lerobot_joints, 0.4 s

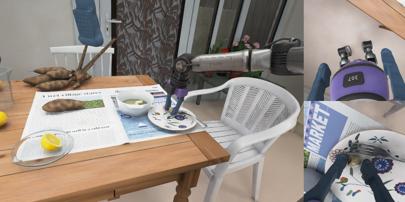R joints -4 81 -10 84 -102 67 -59, 402 -643 25, 14 -7 -99, -82 55 -15, 28. L joints 113 1 -78 86 113 -103 90, 372 -62 377, 0 0 -100, 0 -100 0, 100. Torso joints 176. Camera 212 70 414, 33 -83 -44, -91 -41 9
{"right_j1.pos": -3.6, "right_j2.pos": 80.6, "right_j3.pos": -10.1, "right_j4.pos": 84.1, "right_j5.pos": -101.8, "right_j6.pos": 67.3, "right_j7.pos": -59.4, "right_grip.pos": 28, "left_j1.pos": 113.0, "left_j2.pos": 1.4, "left_j3.pos": -78.0, "left_j4.pos": 86.2, "left_j5.pos": 112.7, "left_j6.pos": -103.1, "left_j7.pos": 89.9, "left_grip.pos": 100, "t1.pos": 175.8}

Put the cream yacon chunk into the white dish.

{"right_j1.pos": -3.6, "right_j2.pos": 80.6, "right_j3.pos": -10.2, "right_j4.pos": 84.1, "right_j5.pos": -101.9, "right_j6.pos": 67.3, "right_j7.pos": -59.3, "right_grip.pos": 17, "left_j1.pos": 113.0, "left_j2.pos": 1.4, "left_j3.pos": -78.0, "left_j4.pos": 86.2, "left_j5.pos": 112.7, "left_j6.pos": -103.1, "left_j7.pos": 89.9, "left_grip.pos": 100, "t1.pos": 175.7}
